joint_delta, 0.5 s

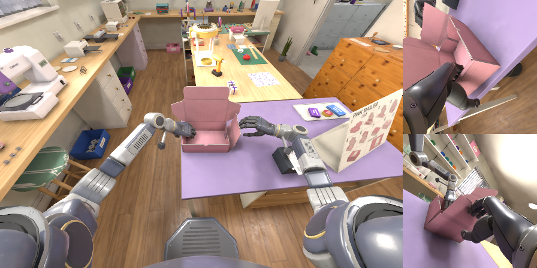R joints 56 46 -59 50 128 -87 -104, 533 -224 907, 28 74 -61, 11 60 79, 48, tips 15 16 124, 21 78 125, 4 78 125, -12 78 121, -27 81 109. L joints 32 47 -65 73 65 -62 -75, 574 78 821, 40 5 -91, 1 100 6, 61, tips 15 -9 124, 19 -87 125, 4 -84 126, -13 -85 122, -27 -87 109. Torso joints 571. Base. Head -2 51. Camera 105 -3 1426, 62 -2 -78, -3 -100 0

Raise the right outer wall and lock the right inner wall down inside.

R406539522419518461441501t500500500i500501500m500501500r500500500l500500500 L490501492485485504504501t500500500i506498501m500500500r500500500l500500500 T499 B500500500
